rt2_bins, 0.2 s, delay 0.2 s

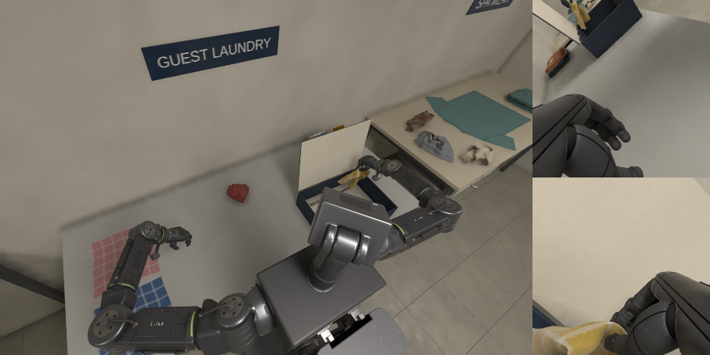R 445 -623 221, 35 -1 -94, 94 0 35, 0, tips 12 30 105, 18 41 105, 3 43 105, -10 39 103, -24 40 92. L 471 289 163, 0 3 -100, -4 100 3, 27, tips 12 -20 105, 18 -59 105, 3 -59 105, -10 -60 102, -23 -61 91. Base. Camera -35 224 1116, 54 -34 -77, -47 -88 5

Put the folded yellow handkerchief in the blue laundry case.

0 117 129 128 128 128 128 255 128 128 128 128 128 128 128 128 128 128 128 128 128 128 128 128 128 128 128 128 128 170 128 128 128 128 128 128 128 128 128 128 128 128 128 128 128 139 127 128
